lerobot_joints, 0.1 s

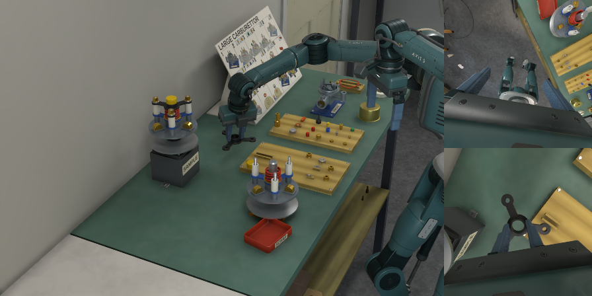R joints 84 46 -91 69 -106 89 -69, 565 -393 106, 2 -26 -96, -100 -6 0, 32. L joints 133 32 -95 107 130 -97 76, 340 93 392, 0 0 -100, 0 -100 0, 110. Torso joints 432. Base. Camera 1136 1393 1198, -24 -82 -52, -96 29 -2
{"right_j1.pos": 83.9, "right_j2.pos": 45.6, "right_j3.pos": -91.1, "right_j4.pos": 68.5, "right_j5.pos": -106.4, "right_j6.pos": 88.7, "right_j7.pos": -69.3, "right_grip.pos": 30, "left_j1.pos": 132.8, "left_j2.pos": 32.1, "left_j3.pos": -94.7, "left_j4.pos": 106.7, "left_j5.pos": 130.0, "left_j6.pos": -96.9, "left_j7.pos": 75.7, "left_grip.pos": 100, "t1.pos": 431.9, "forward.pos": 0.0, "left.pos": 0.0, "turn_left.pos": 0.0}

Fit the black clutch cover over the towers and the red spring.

{"right_j1.pos": 86.6, "right_j2.pos": 44.0, "right_j3.pos": -90.2, "right_j4.pos": 75.1, "right_j5.pos": -105.4, "right_j6.pos": 92.6, "right_j7.pos": -67.8, "right_grip.pos": 24, "left_j1.pos": 132.8, "left_j2.pos": 32.1, "left_j3.pos": -94.7, "left_j4.pos": 106.7, "left_j5.pos": 130.0, "left_j6.pos": -96.9, "left_j7.pos": 75.6, "left_grip.pos": 100, "t1.pos": 431.9, "forward.pos": 0.2, "left.pos": 0.1, "turn_left.pos": 0.0}
